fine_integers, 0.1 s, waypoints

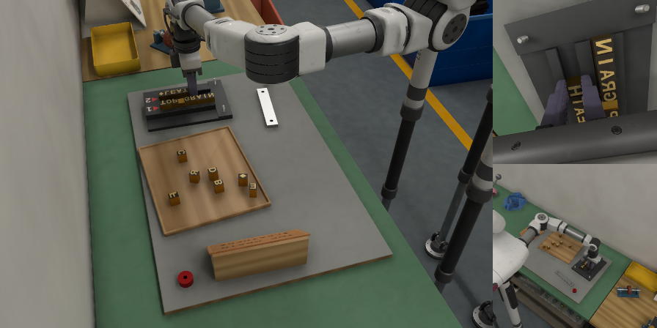R 698 -280 50, 0 -1 -100, 4 100 -1, 18. Base. Camera 822 780 772, -17 -71 -68, -96 26 -3
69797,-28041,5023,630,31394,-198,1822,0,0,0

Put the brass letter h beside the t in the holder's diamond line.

69796,-28028,4952,469,31376,-161,2222,-61,-38,3
